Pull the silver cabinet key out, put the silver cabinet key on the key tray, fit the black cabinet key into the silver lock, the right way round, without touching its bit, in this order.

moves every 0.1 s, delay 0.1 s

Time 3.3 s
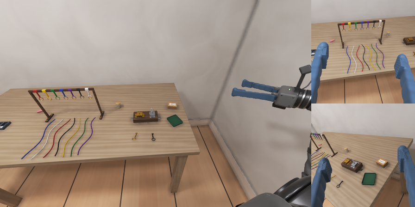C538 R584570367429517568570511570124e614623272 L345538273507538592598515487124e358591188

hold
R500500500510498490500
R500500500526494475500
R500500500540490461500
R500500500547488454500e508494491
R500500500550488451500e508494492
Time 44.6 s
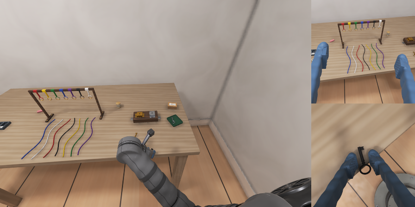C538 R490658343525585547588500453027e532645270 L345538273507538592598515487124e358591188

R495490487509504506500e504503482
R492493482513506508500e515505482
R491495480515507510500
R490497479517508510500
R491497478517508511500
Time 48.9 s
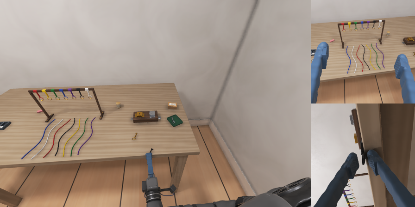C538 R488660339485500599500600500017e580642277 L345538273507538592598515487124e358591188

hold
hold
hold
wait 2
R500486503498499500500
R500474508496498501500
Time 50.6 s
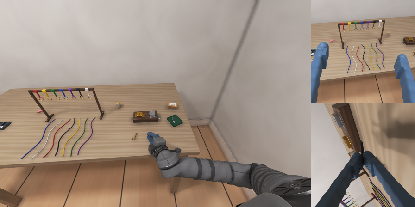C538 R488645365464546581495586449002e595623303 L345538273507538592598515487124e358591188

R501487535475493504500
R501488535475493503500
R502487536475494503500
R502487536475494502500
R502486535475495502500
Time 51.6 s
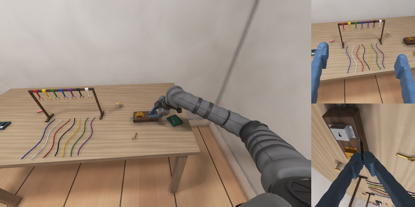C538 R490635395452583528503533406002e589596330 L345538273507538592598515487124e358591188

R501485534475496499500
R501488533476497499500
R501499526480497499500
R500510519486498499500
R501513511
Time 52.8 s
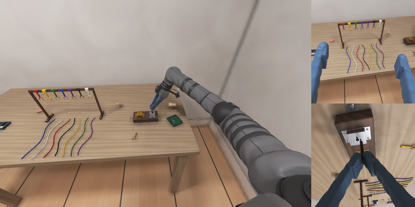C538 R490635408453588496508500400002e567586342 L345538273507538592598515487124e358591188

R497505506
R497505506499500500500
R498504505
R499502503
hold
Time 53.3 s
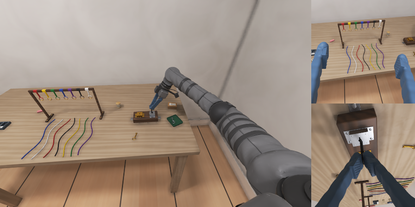C538 R489637410453588495509499400002e563586342 L345538273507538592598515487124e358591188

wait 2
R501501500
R501503500
R501504500
R501505500
hold
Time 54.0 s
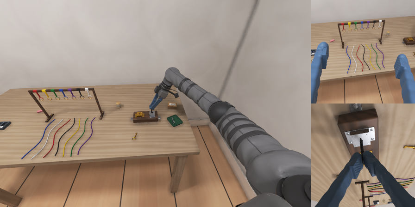C538 R489637410453588495508499400002e563586342 L345538273507538592598515487124e358591188

hold
hold
R501503500
R501502500
R501500500
R501498500
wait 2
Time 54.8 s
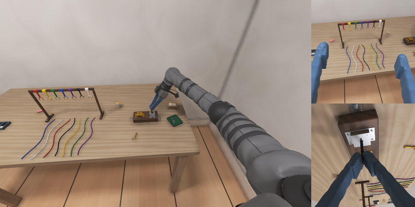C538 R490637411453588495508499400002e563586342 L345538273507538592598515487124e358591188

R501499500
hold
hold
hold
R499500499
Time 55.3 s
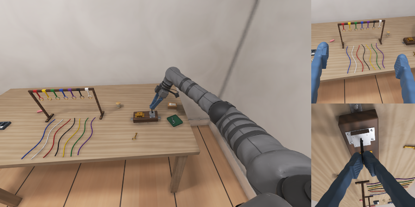C538 R490637411453588495508499400002e563586342 L345538273507538592598515487124e358591188

R499501499
R499501499
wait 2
R500501500
R500502500
R500503500
R500503500
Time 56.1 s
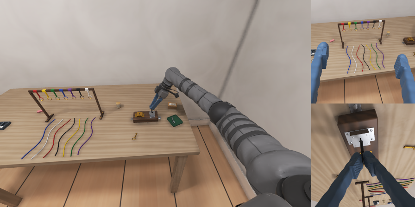C538 R490637410453588495508499400002e563586342 L345538273507538592598515487124e358591188

hold
hold
hold
R500503500
R500506500
R500508500
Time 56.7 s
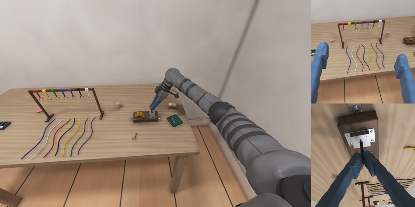C538 R490638410453588495509499400002e563586342 L345538273507538592598515487124e358591188

R500509500
R500508500
hold
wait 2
R500506499500500500500
R500506500500500501500
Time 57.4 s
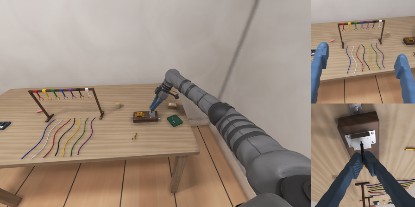C538 R489639411453588495508499400002e563587342 L345538273507538592598515487124e358591188

R500506500499500500500
R500505500498500499500
R499503500499500497500
R499503499501500497500
R499503499502500499500
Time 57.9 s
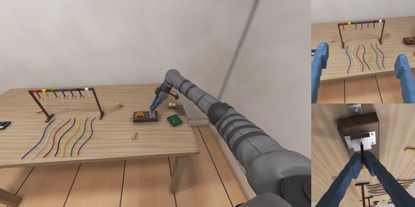C538 R490640411453588494508498400002e562587342 L345538273507538592598515487124e358591188

R500503499502500500500
hold
R500503499499500500500
hold
hold
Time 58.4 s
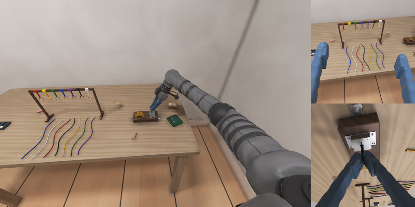C538 R490640410453588496508500400002e563587342 L345538273507538592598515487124e358591188

hold
hold
R500501500500500500520
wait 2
R501499501
R504491501
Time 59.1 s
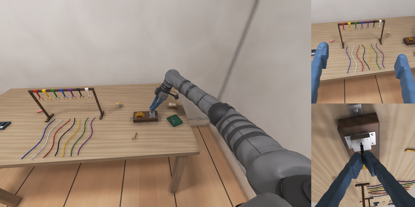C538 R490640410453588496508499400024e563587342 L345538273507538592598515487124e358591188

R508481501
R511474500
R513471498
R514467491
R516463484
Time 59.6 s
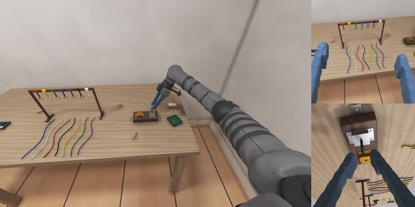C538 R493632410453588496508500400026e566585342 L345538273507538592598515487124e358591188

R516460475
R517459468
R516458463
R516460462
R511471472
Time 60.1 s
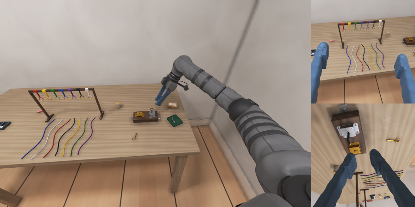C538 R500614398453588497508501400026e583579339 L345538273507538592598515487124e358591188

hold
hold
R501498498
hold
hold
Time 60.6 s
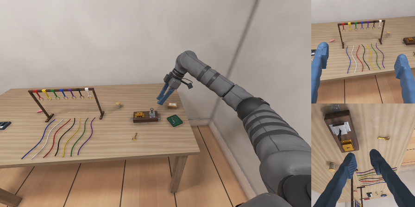C538 R502610394453588496508500400026e587578338 L345538273507538592598515487124e358591188

R500500500
hold
hold
hold
hold
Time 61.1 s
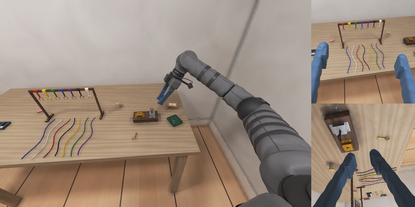C538 R502610394453588496508499400026e587578338 L345538273507538592598515487124e358591188

hold
hold
hold
hold
hold
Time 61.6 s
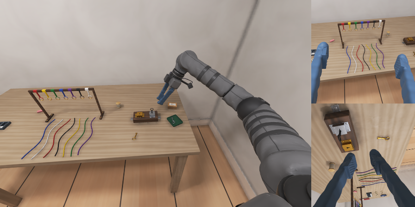C538 R502610394453588496508499400026e587578338 L345538273507538592598515487124e358591188

done
